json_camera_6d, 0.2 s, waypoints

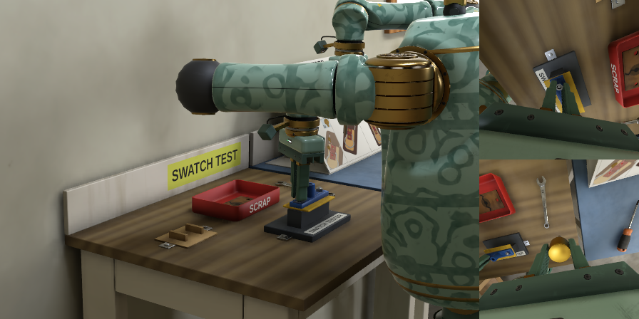R 242 -117 1824, -2 97 24, 55 -19 81, 37. L 118 66 1578, -2 97 25, -36 -24 90, 12. Base. Camera 1387, 1 -97 -24
{"right": {"position": [0.242, -0.117, 1.824], "rotation": [-0.832, -0.151, 0.534, 0.555, -0.187, 0.811], "gripper": 0.037}, "left": {"position": [0.118, 0.066, 1.578], "rotation": [-0.933, 0.074, -0.353, -0.360, -0.235, 0.903], "gripper": 0.012}, "base": [0.000, 0.000, 0.000]}

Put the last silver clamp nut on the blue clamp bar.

{"right": {"position": [0.242, -0.118, 1.823], "rotation": [-0.832, -0.151, 0.534, 0.555, -0.188, 0.810], "gripper": 0.032}, "left": {"position": [0.117, 0.067, 1.576], "rotation": [-0.993, -0.054, 0.110, 0.120, -0.238, 0.964], "gripper": 0.000}, "base": [0.000, 0.000, 0.000]}
